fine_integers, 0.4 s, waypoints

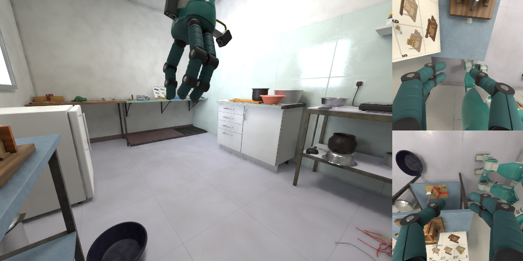R 405 -188 179, -3 25 -97, -100 1 3, 44, tips 0 -31 145, 12 30 146, -12 30 146. L 375 243 274, 0 0 -100, 0 -100 0, 44, tips 0 31 146, 12 -30 147, -12 -30 147. Base. Head -36 15. Camera 176 -55 179, 78 -57 -26, -59 -81 0
40484,-18767,17871,-20849,21081,3015,4420,0,-3136,14515,1152,2986,14625,-1151,3002,14617,37489,24270,27373,-31414,-13,14,4407,0,3143,14562,1151,-2974,14673,-1151,-2974,14673,0,0,0,-6294,2608

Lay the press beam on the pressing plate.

40507,-18760,17864,-20862,21089,3017,4433,0,-3146,14511,1152,2936,14616,-1151,2967,14612,37534,24280,27362,-31421,-15,1,4447,0,3177,14590,1152,-3011,14680,-1151,-3011,14680,-1544,5358,-1331,-6286,2608
